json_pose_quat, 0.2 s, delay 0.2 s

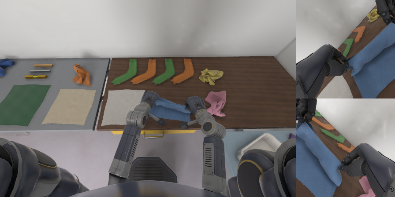R 444 -226 865, 44 -1 -90, 89 16 44, 0, tips 16 39 125, 22 51 126, 6 51 126, -13 47 122, -28 49 109. L 471 -35 864, 42 -11 -90, -81 40 -43, 0, tips 18 -54 121, 17 -63 126, 4 -40 121, -13 -47 122, -28 -50 109. Base. Head 0 57. Camera 101 0 1470, 54 0 -84, 0 -100 0
{"right": {"position": [0.444, -0.226, 0.865], "rotation": [0.175, 0.633, 0.740, 0.146], "gripper": 0.000, "thumb": [0.016, 0.039, 0.125], "index": [0.022, 0.051, 0.126], "middle": [0.006, 0.051, 0.126], "ring": [-0.013, 0.047, 0.122], "little": [-0.028, 0.049, 0.109]}, "left": {"position": [0.471, -0.035, 0.864], "rotation": [0.151, -0.524, 0.822, -0.166], "gripper": 0.000, "thumb": [0.018, -0.054, 0.121], "index": [0.017, -0.063, 0.126], "middle": [0.004, -0.040, 0.121], "ring": [-0.013, -0.047, 0.122], "little": [-0.028, -0.050, 0.109]}, "base": [0.000, 0.000, 0.000], "head": [-0.001, 1.001]}

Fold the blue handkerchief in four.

{"right": {"position": [0.461, -0.227, 0.871], "rotation": [0.221, 0.626, 0.732, 0.156], "thumb": [0.021, 0.082, 0.101], "index": [0.018, 0.027, 0.114], "middle": [0.005, 0.038, 0.119]}, "left": {"position": [0.488, -0.038, 0.872], "rotation": [0.197, -0.517, 0.813, -0.182], "thumb": [0.021, -0.080, 0.103], "index": [0.020, -0.036, 0.116], "middle": [0.005, -0.039, 0.119], "little": [-0.027, -0.050, 0.109]}}
